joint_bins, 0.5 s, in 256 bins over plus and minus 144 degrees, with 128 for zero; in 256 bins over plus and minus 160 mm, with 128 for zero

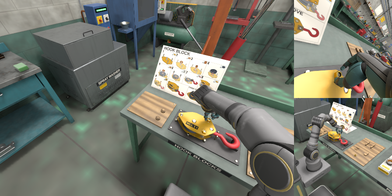R joints -7 24 27 94 -51 68 103, 507 135 71, 0 1 -100, 65 -76 -1, 14, tips 12 20 104, 13 58 105, 6 36 58. Torso joints 483. Base. Camera 9 203 589, 61 38 -70, 53 -85 0

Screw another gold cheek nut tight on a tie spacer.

152 122 141 137 154 99 62 46 128 128 128 128 128 128 128 128 130 128 128 128 128
